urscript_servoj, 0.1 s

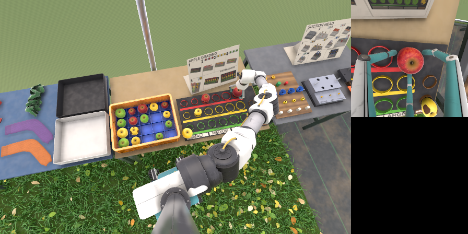R joints 58 66 -101 37 -71 45 -84, 457 -750 52, 9 -19 -98, -61 -79 10, 83, tips 0 -48 199, 42 24 200, -41 24 200. Torso joints 493. Base. Camera 27 -35 1252, 33 -13 -93, -39 -92 -1
servoj([1.0042, 1.1603, -1.7711, 0.6536, -1.2360, 0.7842, -1.4629])
rq_move(134)
set_thumb([0.000, -0.048, 0.199])
set_index([0.042, 0.024, 0.200])
set_middle([-0.041, 0.024, 0.200])
set_torso([0.493])
set_base([0.000, 0.000, 0.0000])

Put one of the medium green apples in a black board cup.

servoj([1.0416, 1.1912, -1.7811, 0.7065, -1.2755, 0.7988, -1.4271])
set_thumb([0.000, -0.047, 0.199])
set_index([0.041, 0.024, 0.200])
set_middle([-0.042, 0.025, 0.199])
set_base([0.000, 0.000, -0.0001])
